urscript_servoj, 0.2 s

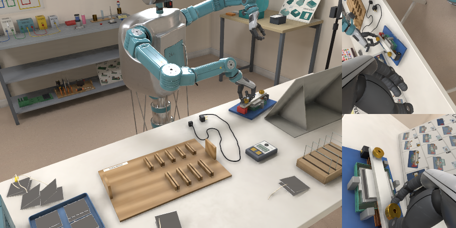R joints 72 27 -76 89 50 -61 35, 560 -66 73, 0 0 -100, 88 48 0, 9, tips 8 30 124, 23 64 125, 6 44 69. L joints 122 75 -105 107 102 -63 -78, 496 369 271, 61 29 -73, 0 93 36, 22, tips 15 -28 124, 24 -65 125, 7 -66 125. Torso joints 388. Base. Camera 959 -1383 785, -47 73 -50, 86 51 -6
servoj([1.2507, 0.4738, -1.3332, 1.5455, 0.8738, -1.0598, 0.6087]) # right
rq_move(232) # right
set_thumb([0.008, 0.030, 0.124]) # right
set_index([0.023, 0.064, 0.125]) # right
set_middle([0.006, 0.044, 0.069]) # right
servoj([2.1346, 1.3150, -1.8359, 1.8656, 1.7796, -1.1050, -1.3608]) # left
rq_move(196) # left
set_thumb([0.015, -0.028, 0.124]) # left
set_index([0.024, -0.065, 0.125]) # left
set_middle([0.007, -0.066, 0.125]) # left
set_torso([0.388])
set_base([0.000, 0.000, 0.0000])

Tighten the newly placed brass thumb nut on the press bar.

rq_move(255) # right
set_thumb([0.017, 0.039, 0.121]) # right
set_index([0.017, 0.055, 0.122]) # right
set_middle([0.006, 0.044, 0.068]) # right
rq_move(197) # left
set_thumb([0.015, -0.029, 0.124]) # left
set_middle([0.007, -0.065, 0.125]) # left
set_base([0.000, 0.000, -0.0001])
